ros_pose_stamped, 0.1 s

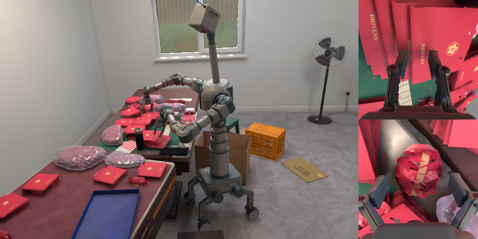R 462 -694 27, 6 -15 -99, -91 -41 0, 96. L 482 -58 82, 35 -19 -92, 81 -43 39, 36. Base. Camera 781 1819 1028, -22 -89 -41, -96 27 -7
right_pose: {position: {x: 0.4622, y: -0.6936, z: 0.0266}, orientation: {x: 0.837, y: -0.541, z: 0.068, w: 0.047}}
right_gripper: {position: 0.0960}
left_pose: {position: {x: 0.4824, y: -0.0581, z: 0.0818}, orientation: {x: 0.839, y: 0.505, z: 0.102, w: 0.174}}
left_gripper: {position: 0.0358}
base: {forward: 0.0000, left: 0.0000, turn_left: 0.000}

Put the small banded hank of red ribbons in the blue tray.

right_pose: {position: {x: 0.4634, y: -0.6962, z: 0.0120}, orientation: {x: 0.837, y: -0.541, z: 0.073, w: 0.047}}
left_pose: {position: {x: 0.4860, y: -0.0599, z: 0.0718}, orientation: {x: 0.839, y: 0.505, z: 0.103, w: 0.174}}
base: {forward: 0.0000, left: 0.0001, turn_left: 0.000}
